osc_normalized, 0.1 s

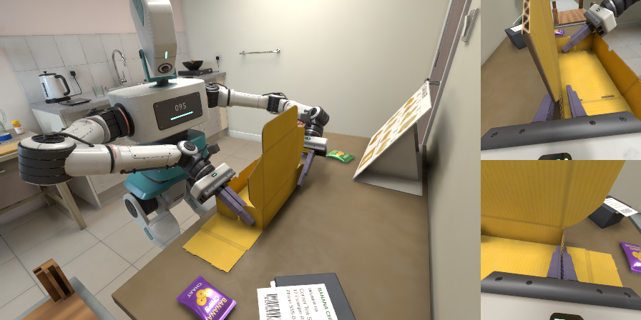R 544 -129 27, 81 8 -58, 10 -100 0, 2. L 560 87 34, 7 -80 -60, -100 -10 1, 30. Camera 849 -502 451, -59 67 -45, 78 63 -7

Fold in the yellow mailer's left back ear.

[0.000, 0.000, 0.000, 0.000, 0.000, 0.000, 1.00, -0.010, 0.096, 0.020, 0.057, 0.008, 0.037, 0.54]
